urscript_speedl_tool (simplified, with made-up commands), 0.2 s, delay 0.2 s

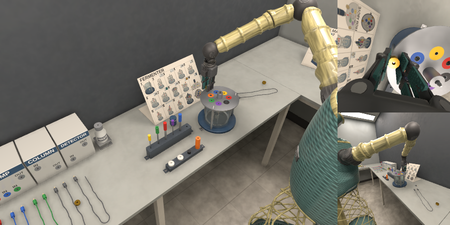R 199 912 1201, 1 100 0, 67 -1 -74, 22. Base. Camera 1112, -2 68 73, 100 3 0

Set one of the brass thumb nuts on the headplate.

speedl(in_tool([0.003, 0.000, 0.000, 0.00, -0.01, 1.97]), a=5)
rq_move(255)
set_base([0.000, 0.000, 0.00])
